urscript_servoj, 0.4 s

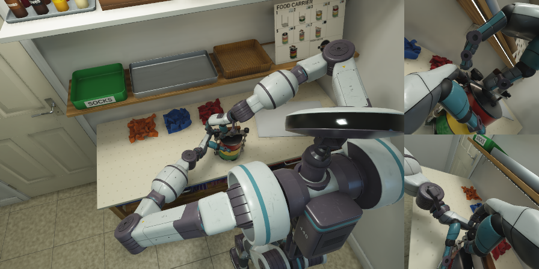R joints 117 22 -115 122 50 -50 73, 526 143 1020, 0 0 -100, 69 72 0, 41, tips 22 27 153, 33 89 154, 9 89 154. L joints 29 59 -47 115 137 -14 -11, 525 88 935, -13 -96 -26, -99 13 0, 115, tips 22 10 153, 29 -126 154, 6 -125 155. Torso joints 530. Base. Camera -160 389 2036, 56 -14 -81, -27 -96 -2
servoj([2.0341, 0.3868, -2.0042, 2.1342, 0.8654, -0.8651, 1.2754]) # right
rq_move(167) # right
set_thumb([0.022, 0.027, 0.153]) # right
set_index([0.033, 0.089, 0.154]) # right
set_middle([0.009, 0.089, 0.154]) # right
servoj([0.5000, 1.0263, -0.8212, 1.9987, 2.3969, -0.2388, -0.1888]) # left
rq_move(9) # left
set_thumb([0.022, 0.010, 0.153]) # left
set_index([0.029, -0.126, 0.154]) # left
set_middle([0.006, -0.125, 0.155]) # left
set_torso([0.530])
set_base([0.000, 0.000, 0.0000])

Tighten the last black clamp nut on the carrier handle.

servoj([2.0324, 0.3880, -2.0029, 2.1327, 0.8658, -0.8632, 1.2776]) # right
rq_move(185) # right
set_thumb([0.022, 0.031, 0.153]) # right
set_index([0.033, 0.085, 0.154]) # right
set_middle([0.009, 0.083, 0.154]) # right
servoj([0.5033, 1.0283, -0.8221, 1.9950, 2.3991, -0.2448, -0.1852]) # left
rq_move(42) # left
set_thumb([0.021, -0.016, 0.157]) # left
set_index([0.029, -0.117, 0.157]) # left
set_middle([0.006, -0.112, 0.156]) # left
